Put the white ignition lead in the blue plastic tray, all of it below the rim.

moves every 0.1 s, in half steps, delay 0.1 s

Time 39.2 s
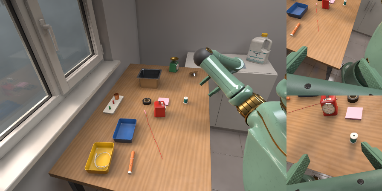C536 R584660478426567490483497599110e567594453 L536631305503557582600506492110e572645218

hold
R504492499499498496500
R507482495497496488500
R512472491494494481500 L502498499
R515462490491490473500
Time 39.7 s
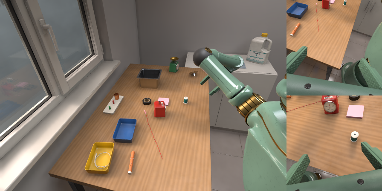C536 R585657478431571487481499598110e566593452 L536631305503557582600506492110e572645218

R519456488490488470500
R518452486490488470500
R520450486491488467500
R521448483491488467500
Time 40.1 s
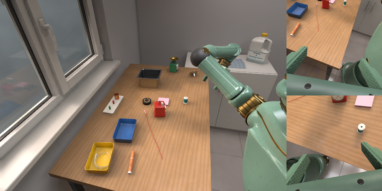C536 R589647475450583477474511596110e561590445 L536631305503557582600506492110e572645218

R521446483489488468500
R522444480489488466500
R522444480489488466500
R522444478489488468500e497476467
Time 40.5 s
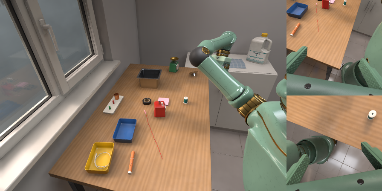C536 R594635471476591467471526592110e558586438 L536631305503557582600506492110e572645218

R522442478489490468500e499474464
R523438476489490466500e499476464
R522438474489490466500e499478464
R519438473489488468500e500478463
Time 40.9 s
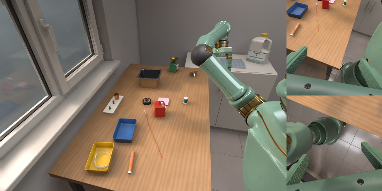C536 R599622466502591458473541587110e558581430 L536631305503557582600506492110e572645218

R519436471489488468500
R520434468489490466500e493494471
R516434465489492466500e489498472
R513432462487492467500
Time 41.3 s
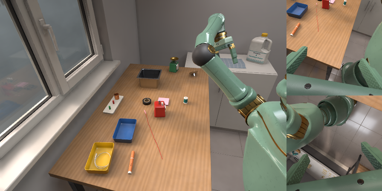C536 R603608459528584453478554582110e557578422 L536631305503557582600506492110e572645218

R512430459487490467500
R510428455487490467500e480510467
R503426447486492465500e471522466 L500500500
R495426439484494465500e461536468
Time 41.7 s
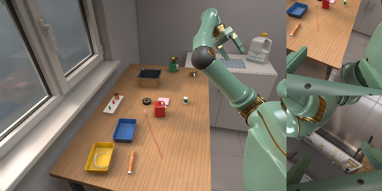C536 R605592449551569449488565575110e554577415 L536631305503557582600506492110e572645218

R484430429486496469500e447562480
R471436421485498474495e441582491
R452452418487502479500e442598500
R439470417490506487497e450606520
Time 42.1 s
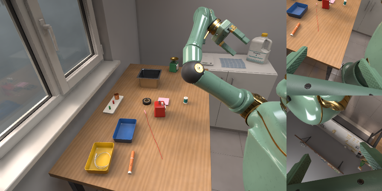C536 R600578433566550445501573568105e544589409 L536631305503557582600506492110e572645218

R429488420492508497500e464614549
R423504425495510504496e484614584
R418518434499512509500e520612641
R416528441503514514500e565586679
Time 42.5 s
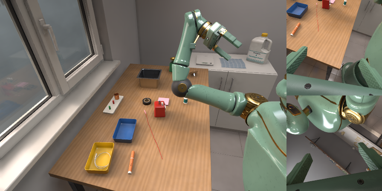C536 R584576416564547440506576565098e536613418 L536631305503557582600506492110e572645218

R412538447504514516497e593542668
R410546452503514518500e587508620
R407552455504516522497e563490572
R405554461507516523500e546480544
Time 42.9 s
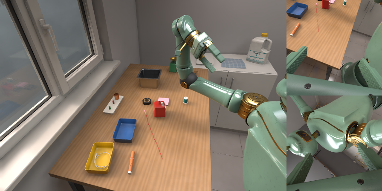C536 R564585404552556436503574567092e551623450 L536631305503557582600506492110e572645218

R409556465509514522497e533478528
R409558467510514524500e524480518
R408558470510516526497e514486509
R407560472510516526500
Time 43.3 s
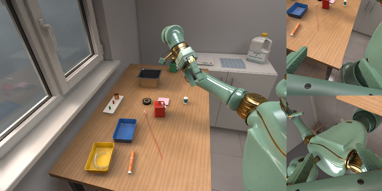C536 R544597396535568436497569572086e558619456 L536631305503557582600506492110e572645218

R408562474512516525496
R407564477512516525500
R409564476513514527497
R410564480515514526500
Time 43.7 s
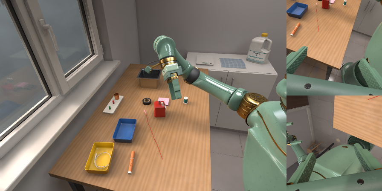C536 R526609391517577439494563578082e556619455 L536631305503557582600506492110e572645218

R410564480515514526497
R409566483515514526500
R410564484517514526497
R410564484516516524500
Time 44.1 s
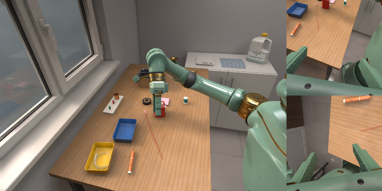C536 R503625386494586449492550586073e552623450 L536631305503557582600506492110e572645218

R410566484517516526496
R411566486517514526500
R411566488518514523497
R412566490518516523500e475532465
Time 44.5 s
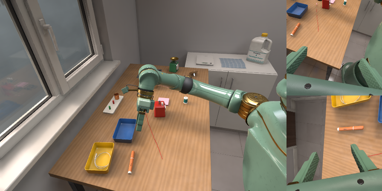C536 R483639383473589462493537592066e547627445 L536631305503557582600506492110e572645218

R412566490519516525497
R412564490519516525500
R412564490520514522497
R414566489520514522500
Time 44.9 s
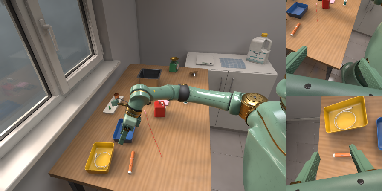C536 R466652381457587477499525597063e541633436 L536631305503557582600506492110e572645218

R416564488520516522497e477506449
R416564490519516520500e477492442
R421558491518514519496e479492435
R432552491517512517500e481496430
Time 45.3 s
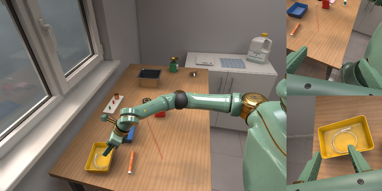C536 R444668379442581498508509599053e536635424 L536631305503557582600506492110e572645218

R444540494514512514497e487498434
R459528495509508512500e491500445
R475518497506504509500e495502465
R491508499
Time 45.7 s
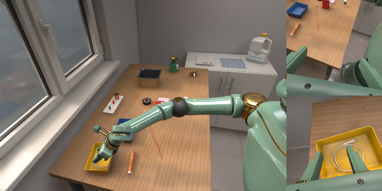C536 R433676377435576509515500599050e532634409 L536631305503557582600506492110e572645218

hold
hold
hold
hold
R496516491499498498472
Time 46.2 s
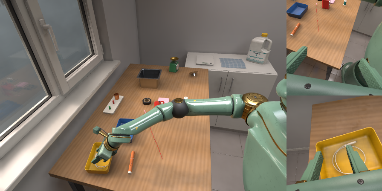C536 R433677377434575510515500599050e532634407 L536631305503557582600506492110e572645218

R493534483500496496500
R495544483
R496544491499498498500
R499540498
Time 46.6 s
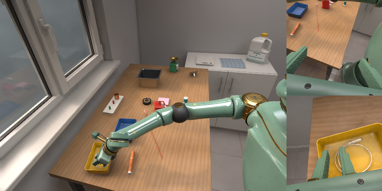C536 R431683374436576509513500599022e532637402 L536631305503557582600506492110e572645218

R502530499
R502516499
hold
hold
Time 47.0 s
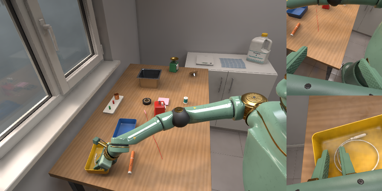C536 R431690374436577508513500599022e532641399 L536631305503557582600506492110e572645218

hold
hold
R502496499
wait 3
R503500501
R503504501
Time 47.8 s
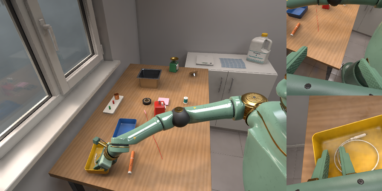C536 R431690374436577508513500599022e532641400 L536631305503557582600506492110e572645218

R501508502
R500508500
R502506499
R502508499
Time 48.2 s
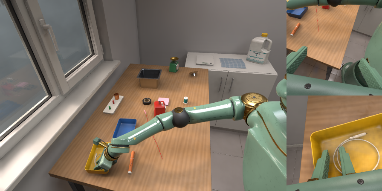C536 R431691374436577508513500599022e532641399 L536631305503557582600506492110e572645218

R500508500
R500498500
hold
hold
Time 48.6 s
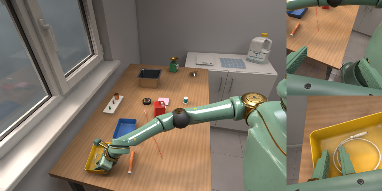C536 R431692374436577508513500599022e532642399 L536631305503557582600506492110e572645218

hold
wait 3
R502498499500500500478
hold
hold
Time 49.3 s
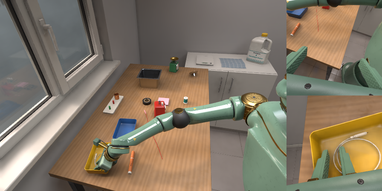C536 R431692374436577508513500599013e532642399 L536631305503557582600506492110e572645218

hold
hold
hold
R503478503500502500500
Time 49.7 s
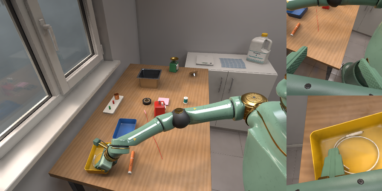C536 R431692374436577508513500599000e532642399 L536631305503557582600506492110e572645218

R503454507
R504432511500502500500
R505420513500502500500
R503406514500504500500
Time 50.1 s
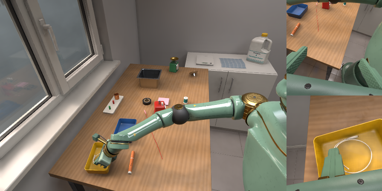C536 R432684375437577509514500599000e532637402 L536631305503557582600506492110e572645218

R505398517
R513400527499504498500
R520410544499506498500
R530436565500506500500
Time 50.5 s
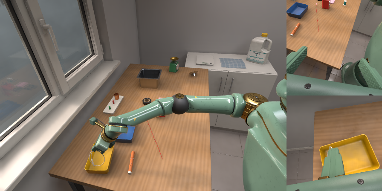C536 R433663380437577511517500599000e532626407 L536631305503557582600506492110e572645218

R542464582500506500500
R546486594499506498500
R547498597499506498500
R547502597499506498500
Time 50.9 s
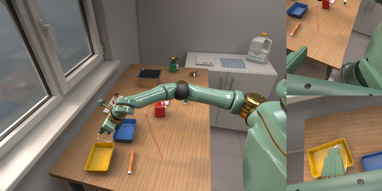C536 R441653396438577513521500598000e537620426 L536631305503557582600506492110e572645218

R547502597499506498500
R549502595499506498500
R547504591499506498500
R541502581500506500500
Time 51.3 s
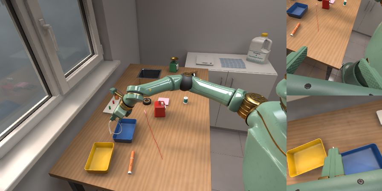C536 R451653417439577516525500597000e547621445 L536631305503557582600506492110e572645218

R533502567502506499500
R524502551
R516500535499502498500
R509500516
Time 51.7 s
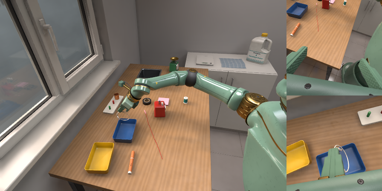C536 R458654431439577518529500596000e556622455 L536631305503557582600506492110e572645218

R504500505
hold
hold
hold
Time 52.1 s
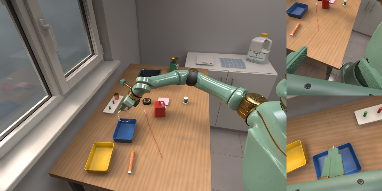C536 R460654434440578518529500596000e557623456 L536631305503557582600506492110e572645218

hold
hold
hold
hold
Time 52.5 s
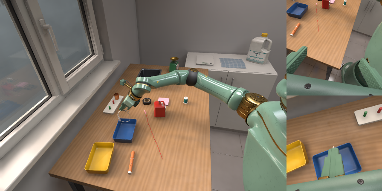C536 R460654434440578518530500596000e557623456 L536631305503557582600506492110e572645218

hold
hold
hold
hold
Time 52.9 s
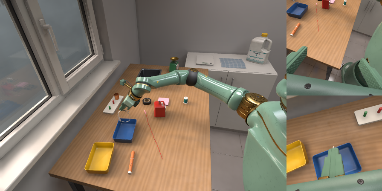C536 R460654434440578518530500596000e557623456 L536631305503557582600506492110e572645218

hold
hold
hold
hold
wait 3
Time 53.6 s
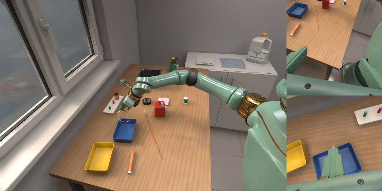C536 R460654434440578518529500596000e557623456 L536631305503557582600506492110e572645218

hold
hold
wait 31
R500502500
R501518497
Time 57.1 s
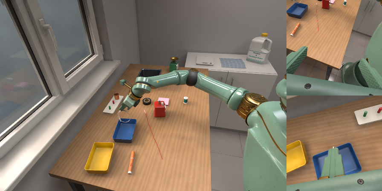C536 R460654434440578518530500596000e557623456 L536631305503557582600506492110e572645218

R502540495
R503558492
R501568487
R498564479
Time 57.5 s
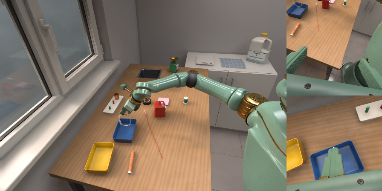C536 R460662433440578518530500596000e557626456 L536631305503557582600506492110e572645218

R496556474500498500500
R494550468
R493548466
R493544471
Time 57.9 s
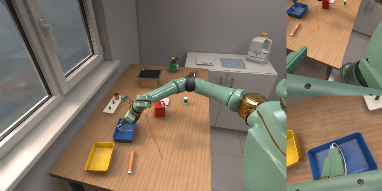C536 R458675428440578518529500596000e555632454 L536631305503557582600506492110e572645218

R493540477
R496538480
R498538484
R497536488
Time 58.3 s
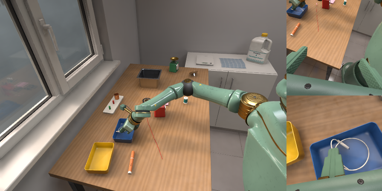C536 R457685422440578518529500596000e551636450 L536631305503557582600506492110e572645218

R500528494
R500514496
hold
hold
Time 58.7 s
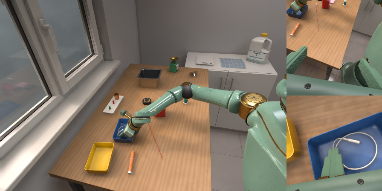C536 R456691420440578518529500596000e550639449 L536631305503557582600506492110e572645218

hold
hold
hold
hold
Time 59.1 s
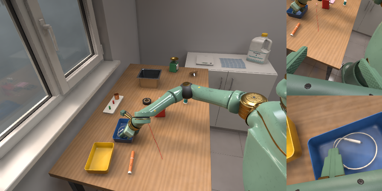C536 R456691420440578518529500596000e550639449 L536631305503557582600506492110e572645218

hold
hold
hold
hold
